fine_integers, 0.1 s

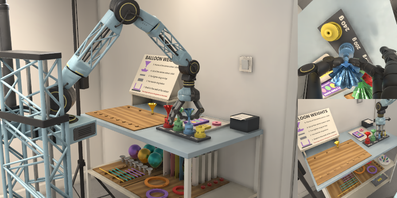R 596 -375 89, 0 0 -100, -63 78 0, 9, tips 0 -20 157, 30 95 176, 0 12 160, -30 95 176. Camera -1036 -1296 584, 79 57 -20, 58 -81 -1
59586,-37474,8891,10484,-29591,13,878,0,-2037,15720,3034,9513,17605,0,1171,15963,-3034,9481,17601

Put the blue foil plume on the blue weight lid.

59596,-37483,8275,10485,-29595,21,0,0,-1617,15533,3034,9478,17621,0,393,15570,-3034,9490,17593
